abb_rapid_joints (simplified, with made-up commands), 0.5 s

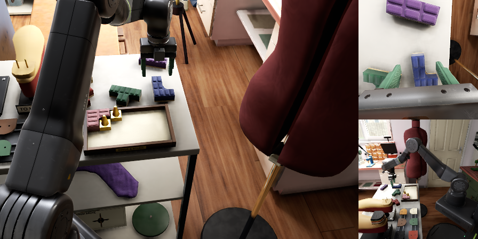R joints -27 61 55 0 64 -20, 674 238 60, 0 0 -100, 73 -68 0, 77. Torso joints 452. Base. Camera -17 -338 798, 57 38 -73, 62 -78 7
MoveAbsJ [-26.8,60.8,54.9,0.2,64.3,-20.5], v10, fine, tool0;
g_MoveTo 76.5;
Set_torso [452.0];
Set_base [0.0,0.0,0.0];

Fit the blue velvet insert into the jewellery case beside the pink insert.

MoveAbsJ [-26.7,63.0,55.3,0.2,61.8,-20.5], v60, fine, tool0;
g_MoveTo 42.5;
